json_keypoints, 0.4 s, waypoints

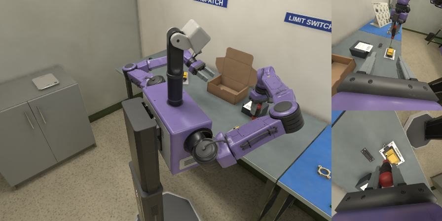R 506 -17 200, 0 0 -100, -99 12 0, 30. L 413 300 260, 39 -85 -34, -91 -42 0, 58. Base. Camera -270 -679 942, 30 72 -62, 92 -39 -2
{"right": {"points": [505.8, -17.1, 319.7, 530.4, -20.1, 199.7, 481.2, -14.3, 199.7]}, "left": {"points": [365.8, 402.6, 300.4, 377.4, 283.8, 259.5, 448.1, 316.2, 259.5]}, "base": [0.0, 0.0, 0.000]}

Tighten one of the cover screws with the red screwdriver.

{"right": {"points": [506.7, -19.0, 319.3, 519.0, -2.7, 199.4, 495.8, -34.9, 199.2]}, "left": {"points": [365.9, 402.7, 300.1, 377.5, 283.9, 259.3, 448.3, 316.3, 259.2]}}
